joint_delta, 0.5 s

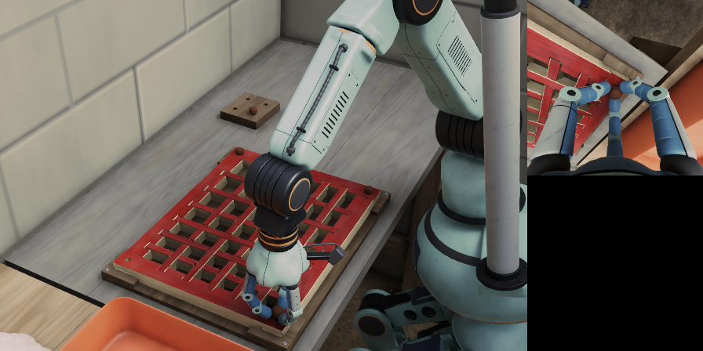R joints -60 24 104 -13 48 -11, 223 418 57, 0 0 -100, 17 99 -1, 17, tips 0 -16 146, 15 8 146, -14 8 146. Torso joints 166. Base. Camera -2 1186 889, 25 -78 -58, -95 -31 0

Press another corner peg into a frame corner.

R500499500500502500509t500495501i503502501m497503500 B500500500
